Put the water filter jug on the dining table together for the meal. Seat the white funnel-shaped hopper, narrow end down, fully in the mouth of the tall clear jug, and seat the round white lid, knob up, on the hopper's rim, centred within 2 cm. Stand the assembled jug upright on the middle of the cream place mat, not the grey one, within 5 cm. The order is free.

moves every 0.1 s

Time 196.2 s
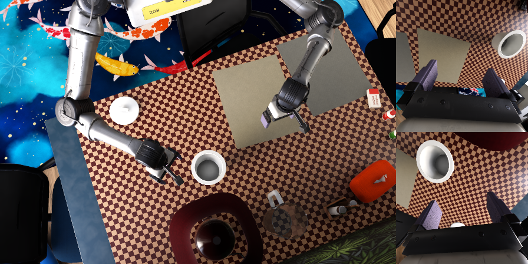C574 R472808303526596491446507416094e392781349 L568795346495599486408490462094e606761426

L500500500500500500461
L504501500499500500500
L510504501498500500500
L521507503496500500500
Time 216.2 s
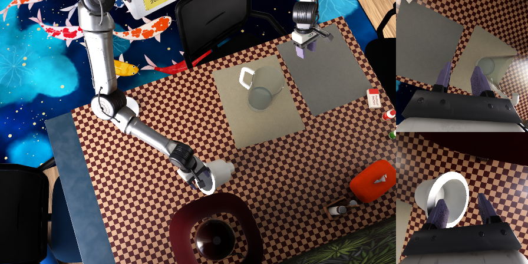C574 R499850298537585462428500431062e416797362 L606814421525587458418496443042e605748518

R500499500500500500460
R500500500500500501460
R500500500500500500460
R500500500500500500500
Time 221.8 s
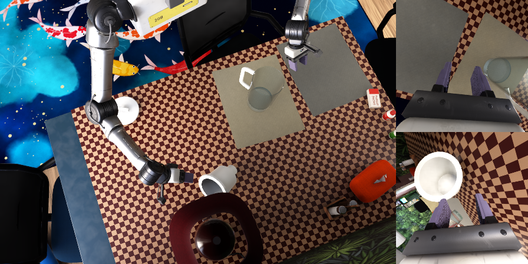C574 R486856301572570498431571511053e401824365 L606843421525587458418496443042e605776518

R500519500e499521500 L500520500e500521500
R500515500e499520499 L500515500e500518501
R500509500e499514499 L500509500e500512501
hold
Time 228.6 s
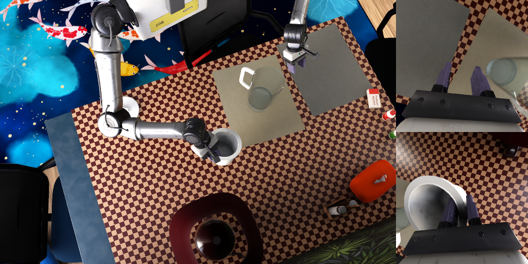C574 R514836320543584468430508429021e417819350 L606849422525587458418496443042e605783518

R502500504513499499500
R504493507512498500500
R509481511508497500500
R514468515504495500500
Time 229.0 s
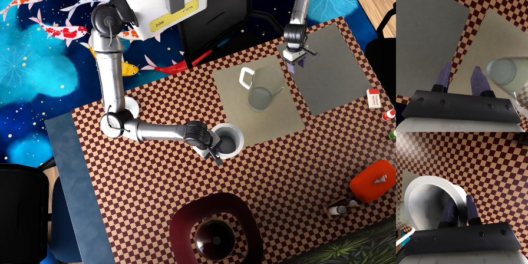C574 R517831324544588482433519428021e420817349 L606849421525587458418496443042e605783518

R517459519501494500500
R519455521500493500500
R520454523500492500500
R522454525501492500500
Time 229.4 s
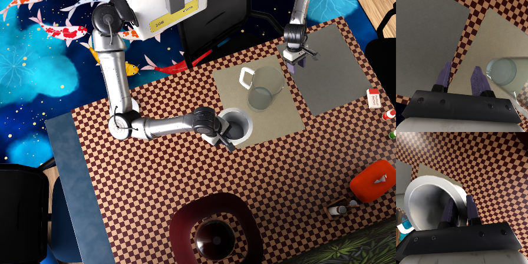C574 R525812333546588487441519421021e430810345 L606849421525587458418496443042e605783518

R523456526501492500500
R524458527500492499500
R525460528500492499500
R527462530500491500500
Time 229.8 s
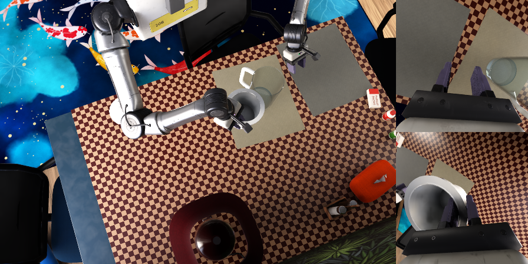C574 R535795345547588492451519415021e443801344 L606849421525587458418496443042e605783518

R529465532500491500500
R530469535500490499500e534472503
R532474538501490499500e533472505
R534480538501490500500e536478511
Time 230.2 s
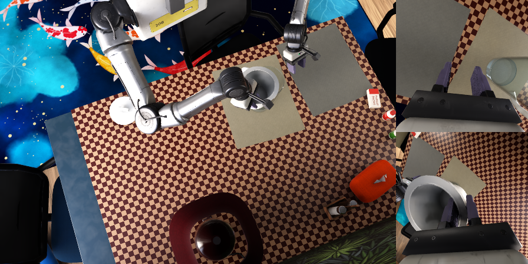C574 R548783360548588500464519409021e458789345 L606849421525587458418496443042e605783518

R536489540500491500500
R535498541500491499500
R532505538500492499500
R528510533501493500500
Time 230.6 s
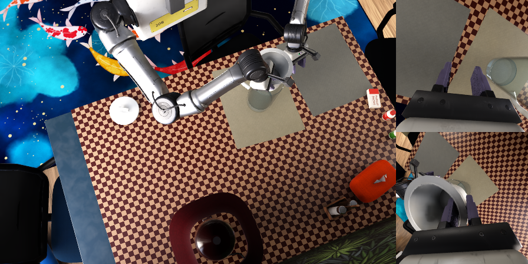C574 R563783376547588505476519405021e473785353 L606849422525587458418496443042e605783518

R520510523501495500500
R513508515
R506504507500499499500
hold
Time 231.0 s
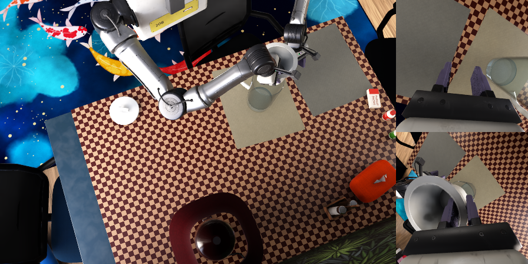C574 R568785382548588507479519404021e478785357 L606849421525587458418496443042e605783518

hold
hold
hold
R500507500501500501500
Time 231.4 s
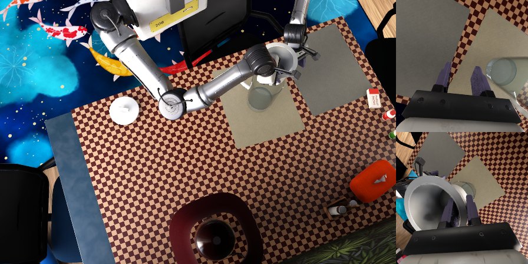C574 R568786382548588507479519404021e478786357 L606849421525587458418496443042e605783518

R499517501
R499529501501500501500
R499538501e492526504
R499544500
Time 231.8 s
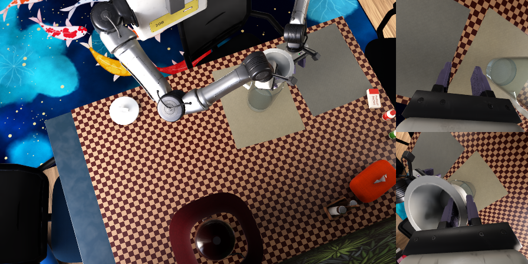C574 R567799382546588508479520404021e476792358 L606849421525587458418496443042e605783518

R499546500
R499546499
R500545500
R500541500
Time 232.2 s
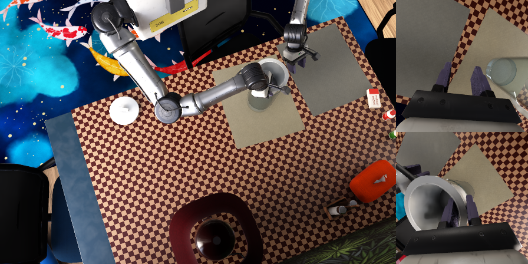C574 R567819382546588508479520404021e471803360 L606849421525587458418496443042e605783518

R500534500
R500525500
R500517500
R500509500
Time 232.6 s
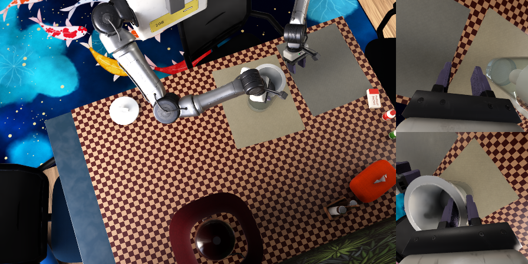C574 R567828382547588508479520404021e469809361 L606849421525587458418496443042e605783518

hold
R499503501
hold
R499503501500500501532
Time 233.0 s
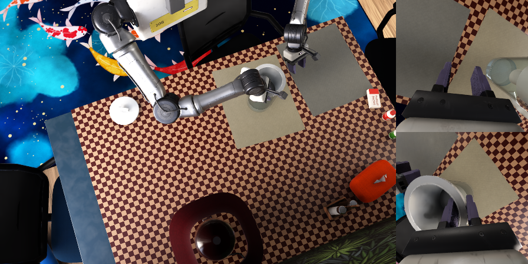C574 R567828382547588508479520404021e469809361 L606849421525587458418496443042e605783518

hold
hold
R499503500501499500500
hold
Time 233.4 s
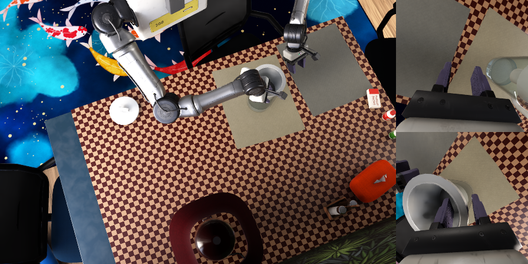C574 R567829382546588509479520404045e469809361 L606849422525587458418496443042e605783518

hold
hold
hold
hold
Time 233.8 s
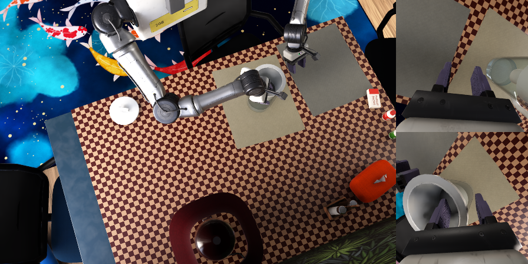C574 R567829382546588509479520404053e469809361 L606849421525587458418496443042e605783518

hold
R499494500 L502494496500499499540
R496486500 L505487492
R493475498 L508478484500497500500
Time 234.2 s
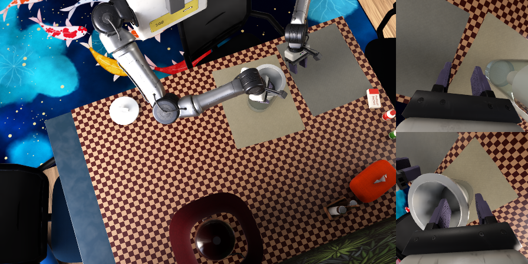C574 R566825382546588509479520404053e469808361 L607845419526587458419497442043e606783517

R489468496500501500500e497490491 L509471477500496500500
R479466490500503500500e490492487 L508465469500495499500
R468470484500506500500 L506463464500494499500
R460481479500509500500 L501464459500494499500
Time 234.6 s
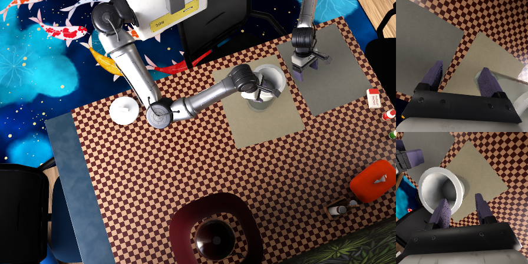C574 R556811377547588506474520406053e464805355 L610831406530587461424497436079e608787507

R456492476500510500500 L496468457500494499500
R454499474500511500500 L490473456501493498500
R454501474500511500500 L485478455501493498500
R454501474500511500500 L479484453500494499500
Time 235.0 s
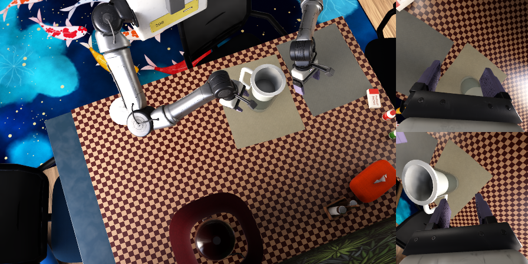C574 R537810367548588498459520411053e447807348 L606820387535587465430499429082e608793485

R455501474500511500500 L475489454500494499500
R459501476501510500500 L474494459500495499500
R464500479501509500500 L475497465500496499500
R474501486500507500500 L482499475500497499500
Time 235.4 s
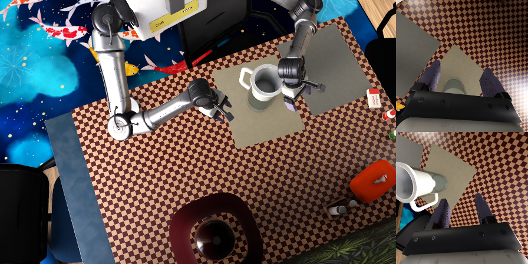C574 R520810357548587492447521418053e429808344 L595817370538586467435500424082e604797463

R483500491500504500500e484503500 L488499484500498499500
R493501496500502500500 L494500493
R498501499 L498500498
R500500500
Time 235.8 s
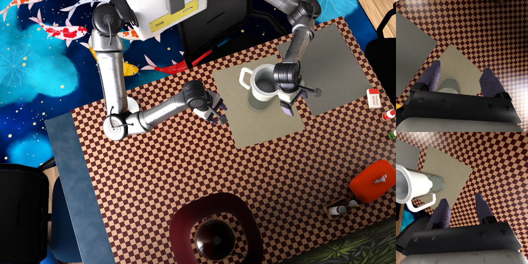C574 R517811355548587490445521419053e425809344 L593817367540586468436501423082e602797457

hold
hold
hold
B499501498
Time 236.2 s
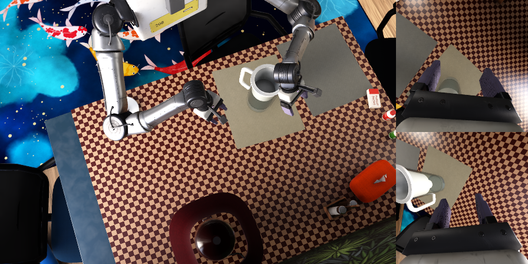C574 R517811355547587490445521419053e425809344 L593817367539586468436501423082e602797457

B495501491
B490502482
B484503472
B478503463
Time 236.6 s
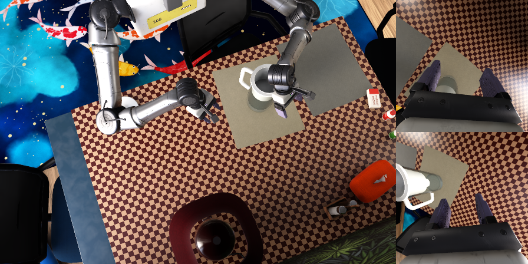C574 R509810357547587487440521423053e418809350 L585817364537586465431501427082e600797454

B472503454
B467503446
B464503439
B461501433
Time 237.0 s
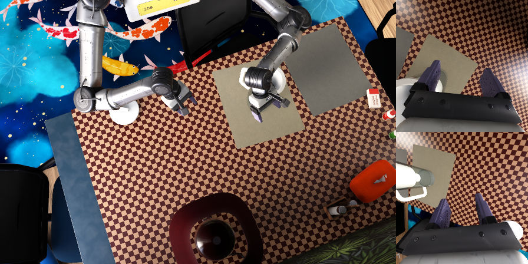C574 R484810364544587480428521434053e395809371 L561817359531586460420501440082e591797445

B458499427
B456497423
B455494419
B456491418
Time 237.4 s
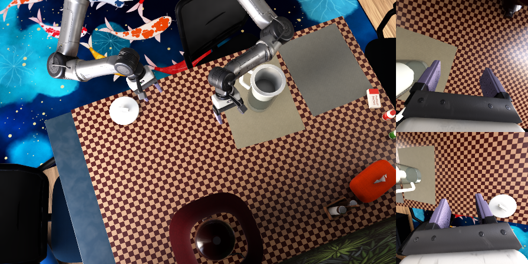C574 R450811379538587470415521452053e366809405 L523817356521586454409501460082e573797434

B458489417
B460487417
B463485417
B466484421
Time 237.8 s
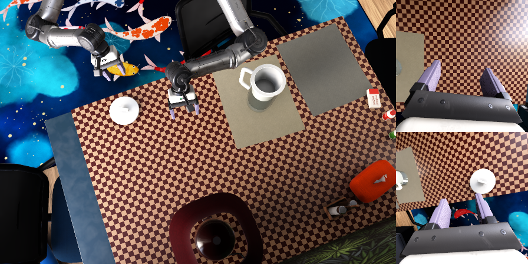C574 R414811399530587462406521474053e339809445 L479817359509586450401501483082e547797423

B470484424
B475484429
B479485434
B483487441
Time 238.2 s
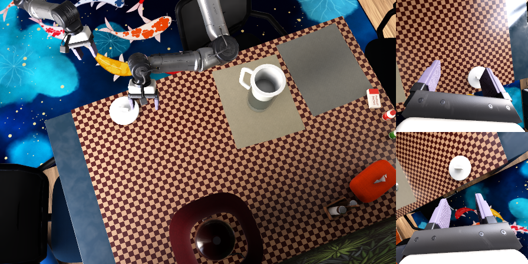C574 R385810419521587456402521494053e322809481 L442817367499586449400501503082e521797415

B486488449
B489490457
B492492466
B495494476
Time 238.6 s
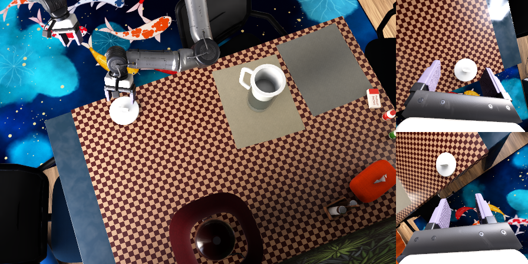C574 R371811432516587454402521506053e315809503 L421817373493586450401501515082e503797412

B497496485
hold
hold
hold
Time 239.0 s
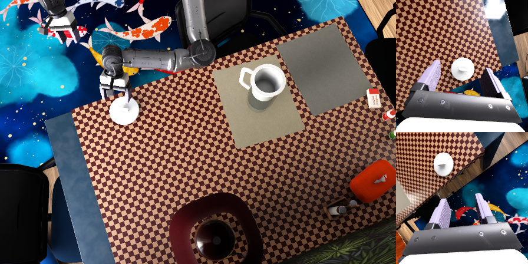C574 R369811433515587454402521507053e313809508 L418817374492586450401501517082e499797411

hold
hold
hold
hold
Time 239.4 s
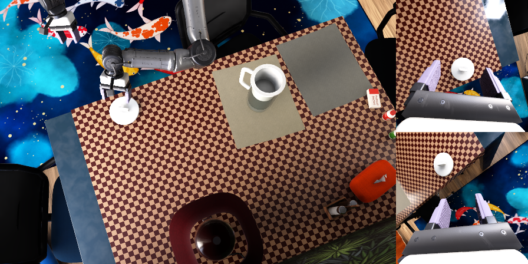C574 R369811433515587454402521507053e313809508 L418817374492586450401501517082e500797411

L500501500
L499506502
L498514505
L497525508
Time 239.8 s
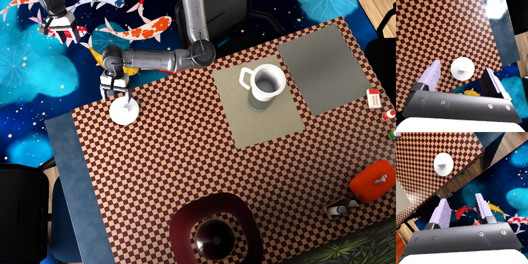C574 R369810433515587454402521507053e313809508 L417821375492586450401501517082e500798412

L496535511
L494544514501500500500
L493549516
L493550517
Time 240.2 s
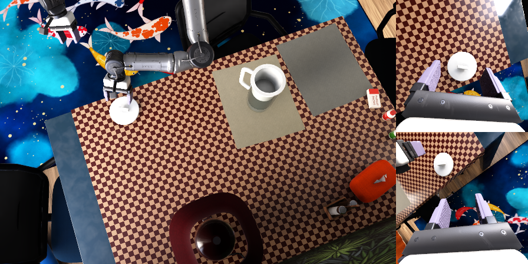C574 R369811433515587454402521507053e313809508 L415840381492586450401500517082e499807415

L494549517
L495546515
L495540513
L496529509501500500500
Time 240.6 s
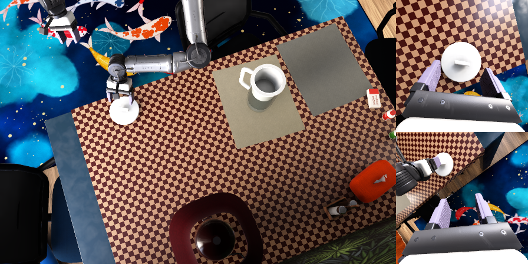C574 R369811433515587454402521507053e313809508 L412858387492587451401500517082e497815420

L498519506
L499509503
hold
hold
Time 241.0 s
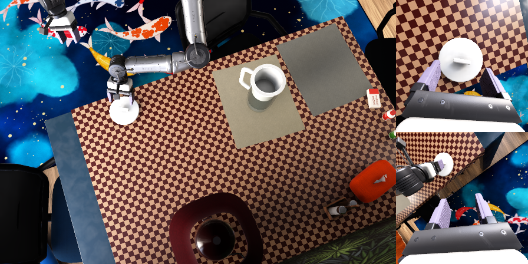C574 R369811433515587454402521507053e313809508 L412862388492587451401500517082e497817421

hold
hold
L501500500
hold
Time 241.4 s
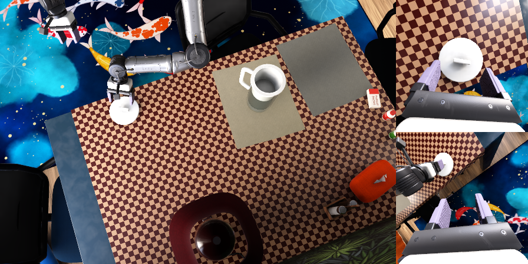C574 R369811433515587454402521507053e313809508 L412862388492587451401500517082e497817421

L501500500
hold
hold
hold
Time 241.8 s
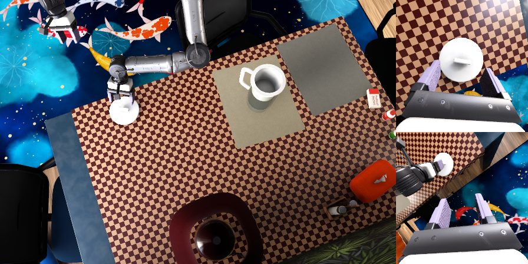C574 R369811433515587454402521507053e313809508 L412862388492587451401500517082e497817421

L499505498
L499512496
L498520494
L497525492500500501500
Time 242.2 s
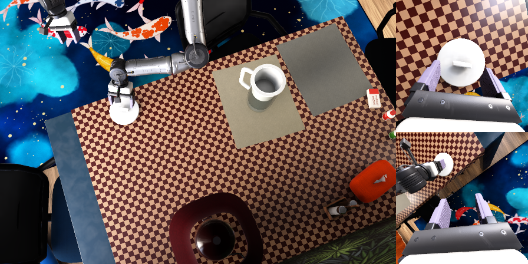C574 R369811433515587454402521507053e313809508 L412868386492587451401500517082e496819422

L497527491
L498524492
L498518494
L499512496
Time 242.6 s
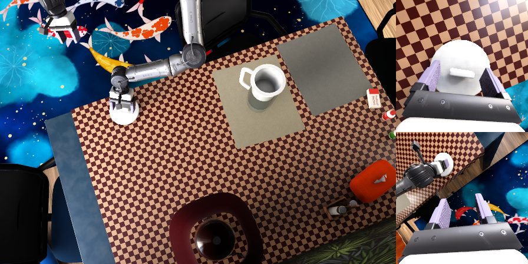C574 R369811433515587454402521507053e313809508 L411877383491587451401500517082e493821424

L499506498
L500502499
hold
L501500500500500500460
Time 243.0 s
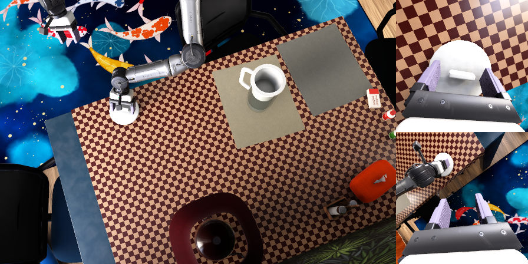C574 R369811433515587454402521507053e313809508 L411878383491587451401500517082e492822424

L500500500500500500460
L500500500500500500460
hold
L500500500500500500460
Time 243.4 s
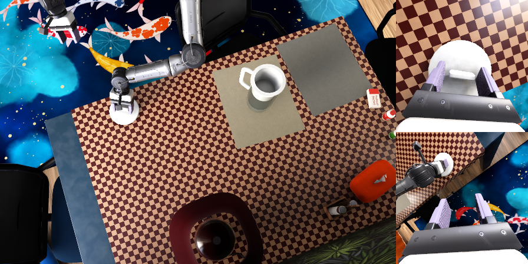C574 R369811433515587454402521507053e313809508 L411878383491587451401500517060e493822424

L500500500500500500460
L500500500500500500460
L500500500500500500490
L500500500500500500490
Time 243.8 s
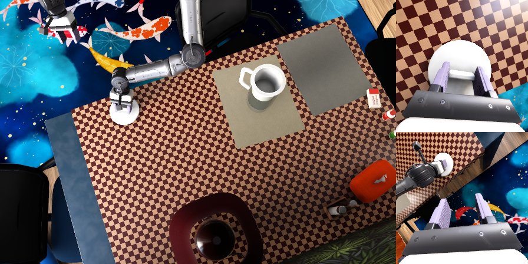C574 R369811433515587454402521507053e313809508 L411878383491587451401500517049e493822424

L500500500500500500490
hold
hold
hold
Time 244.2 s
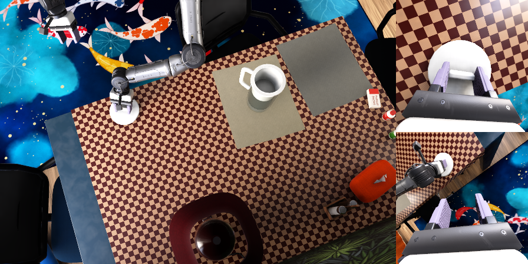C574 R369811433515587454402521507053e313809508 L411878383491587451401500517049e493822424

hold
hold
L502493500
L504484500
